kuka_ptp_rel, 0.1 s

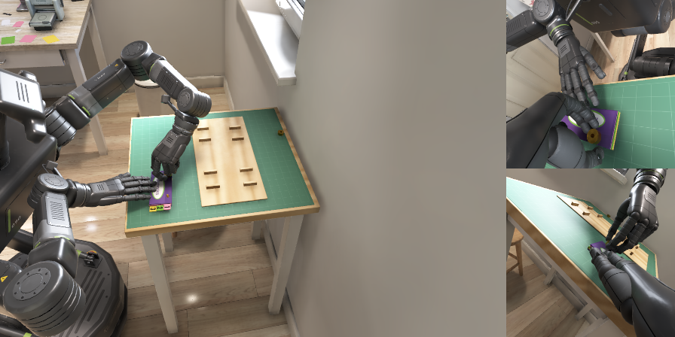R joints 127 12 -92 141 -133 75 -81, 357 101 759, 9 24 -97, 72 65 23, 30, tips 55 104 75, 27 143 97, 4 153 102, -18 145 97, -40 123 85. L joints 147 54 -113 102 145 -83 -79, 468 204 813, 0 0 -100, 51 86 0, 26, tips 15 -26 124, 24 -67 125, 7 -68 125, -10 -40 65, -21 -39 58. Torso joints 54. Base. Camera 796 -489 1563, -8 71 -70, 98 17 6

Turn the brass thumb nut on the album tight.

R: GRIP(14.8)
L: PTP_REL {A1 1.90, A2 3.27, A3 -0.56, A4 4.02, A5 -4.23, A6 5.45, A7 11.62}
L: GRIP(26.4)
